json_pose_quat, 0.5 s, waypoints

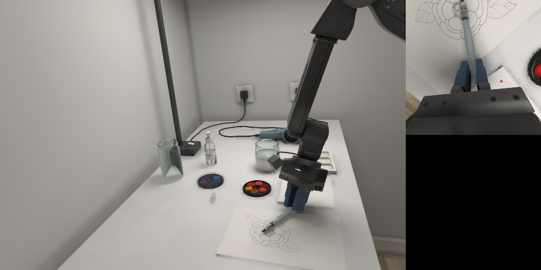R 381 68 23, 26 38 -89, 83 -56 0, 14. Camera 346 717 457, 34 -88 -34, -94 -32 -12
{"arm": {"position": [0.381, 0.068, 0.023], "rotation": [0.108, -0.857, -0.459, -0.207], "gripper": 0.014}}

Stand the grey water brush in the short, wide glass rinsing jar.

{"arm": {"position": [0.389, 0.037, 0.104], "rotation": [0.107, -0.839, -0.488, -0.217], "gripper": 0.000}}
